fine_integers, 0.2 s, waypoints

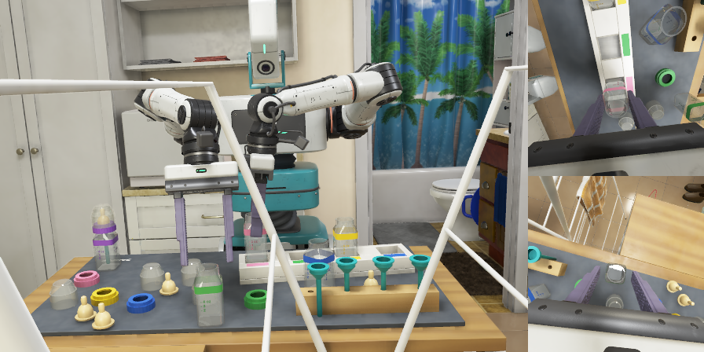R 696 -99 990, 34 5 -94, 13 -99 0, 68. L 482 -26 978, 1 -13 -99, 100 10 0, 49. Base. Camera 1524 50 1285, -98 -5 -18, -4 100 -5
69570,-9944,98968,-30630,-1991,-5362,6766,48173,-2620,97798,20449,22546,-1277,4865,0,0,0

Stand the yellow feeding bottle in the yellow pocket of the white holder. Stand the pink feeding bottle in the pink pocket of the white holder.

69561,-10042,96267,-30643,-1946,-5367,6766,48173,-2620,96098,20442,22549,-1276,4517,-4,3,0
